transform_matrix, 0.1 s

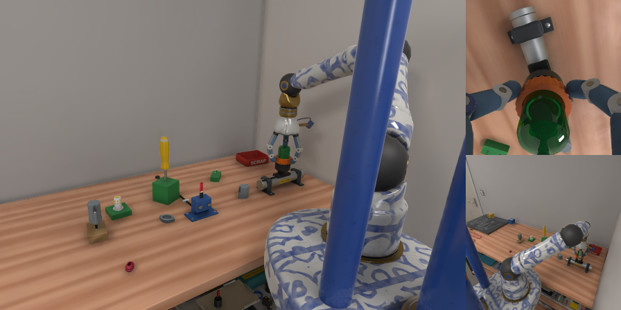R 564 -91 113, 1 0 -100, -85 53 -1, 55, tips 0 -35 146, 31 18 147, -32 18 147. Base. Camera -394 461 506, 88 -33 -34, -34 -94 4
matrix: -0.525 -0.851 0.009 0.564 -0.851 0.525 -0.001 -0.091 -0.004 -0.008 -1.000 0.113; gripper: 0.055; thumb: 0.000 -0.035 0.146; index: 0.031 0.018 0.147; middle: -0.032 0.018 0.147
base: 0.000 0.000 0.000

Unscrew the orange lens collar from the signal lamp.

matrix: -0.547 -0.837 0.009 0.564 -0.837 0.547 -0.001 -0.091 -0.004 -0.008 -1.000 0.114; gripper: 0.057; thumb: 0.000 -0.036 0.146; index: 0.032 0.020 0.147; middle: -0.033 0.019 0.147
